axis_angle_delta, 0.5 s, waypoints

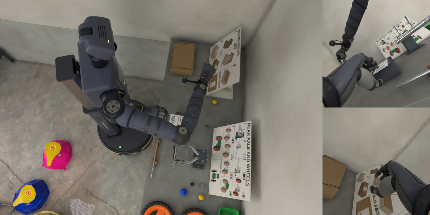R 628 0 254, 34 48 -81, 47 66 59, 17, tips 15 24 124, 15 69 125, 6 44 75, -10 41 66, -22 40 59. L 314 -200 84, 67 -27 -70, -65 26 -72, 36, tips 15 -21 125, 21 -73 126, 4 -72 126, -13 -73 122, -27 -75 109. Base. Camera 208 -603 1386, 8 34 -94, 97 -23 0

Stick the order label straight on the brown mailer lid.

right position: 0.0 0.0 0.0; gripper: 1.7; thumb: 0.0 0.0 0.0; index: 0.0 -0.1 0.0; middle: 0.0 -0.1 0.0; ring: 0.0 0.0 0.0; little: 0.0 0.0 -0.1
left position: 1.5 -0.5 -0.4; gripper: 2.5; thumb: 0.0 -0.6 0.0; index: 0.0 0.6 0.0; middle: 0.0 0.6 0.0; ring: 0.0 0.5 0.0; little: 0.0 0.4 0.0
base: 0.0 0.0 0.1
